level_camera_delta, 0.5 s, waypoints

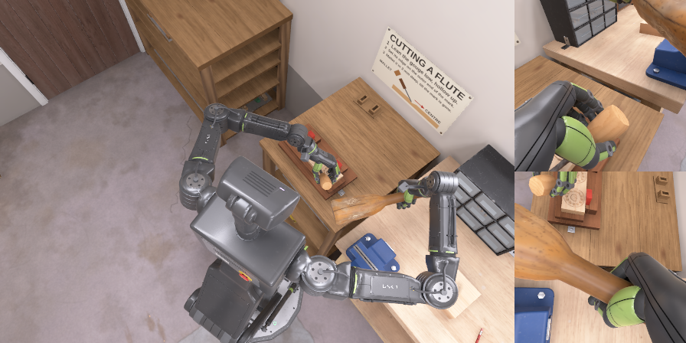R 458 1202 419, -7 90 -43, -15 42 90, 0, tips 14 48 120, 21 45 123, 5 43 121, -13 47 122, -27 47 108. L 227 1299 556, 4 87 -49, -100 4 -2, 32, tips 15 -23 124, 21 -71 125, 4 -69 125, -13 -65 121, -28 -67 109. Base. Camera 2278, -2 91 42, 100 2 0

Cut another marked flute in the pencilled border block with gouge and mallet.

R499497496500501503500t511534478i496470479m501493496l500499500 L500499496500500500485t504463486i499521494m500509497r500503499l500499500 B500500500
